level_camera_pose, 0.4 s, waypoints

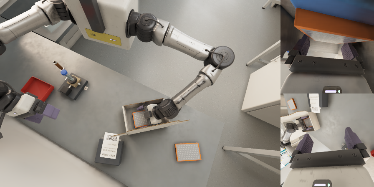R -348 495 81, 49 84 -24, -87 48 -8, 94. L 19 722 107, -68 72 -14, 20 1 -98, 94. Base. Camera 1570, 1 95 33, 100 -1 0
R413624270549584476413548492094 L505680277432572486520501402094 B500500500

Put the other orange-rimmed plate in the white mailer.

L512659281432572487520501402094
